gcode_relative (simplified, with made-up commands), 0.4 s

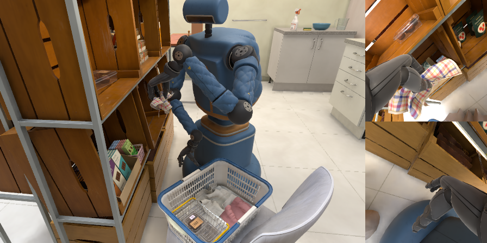R 317 47 306, -21 19 -96, 54 -79 -28, 96, tips 17 -13 122, 29 106 123, 6 107 125, -18 107 121. L 554 192 838, -1 0 -100, -69 72 1, 0, tips 16 -37 124, 24 -50 125, 6 -49 126, -13 -48 121. Camera 932 992 1190, -46 -76 -46, -85 52 -1

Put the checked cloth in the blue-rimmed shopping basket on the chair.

T1 G91 G1 X1.0 Y0.1 Z-32.8
T2 G91 G1 X-1.2 Y0.9 Z-30.9 A0.1 B-0.5 C0.0 S0.0
